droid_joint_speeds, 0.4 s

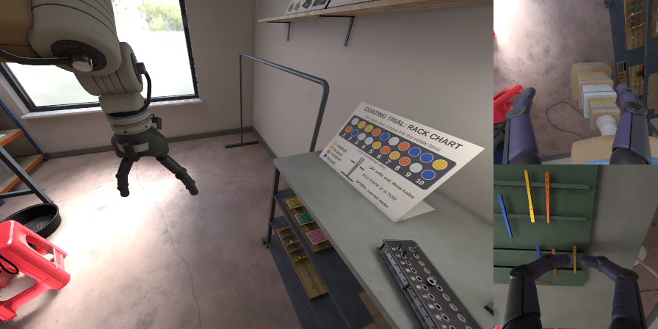R joints 26 124 -101 84 -18 36 -122, -25 -726 859, 0 0 -100, -96 -26 0, 14, tips 0 -16 130, 0 14 130. L joints 140 13 -122 92 -71 46 -107, 400 177 1058, 0 0 -100, 0 -100 0, 126, tips 0 75 146, 0 -74 147. Torso joints 451. Base. Head -2 36. Camera 111 -6 1336, 81 -2 -59, -3 -100 0

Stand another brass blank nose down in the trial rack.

[0.01, -0.04, -0.03, 0.00, 0.04, -0.05, -0.04, 0.89, 0.000, 0.000, 0.000, 0.000, 0.000, 0.000, 0.00, 0.00, 0.00, 0.00, 0.00, 0.00, 0.00, 0.00, 0.000, 0.000, 0.000, 0.000, 0.000, 0.000, 0.000, 0.000, 0.000, 0.000, 0.00, 0.00]
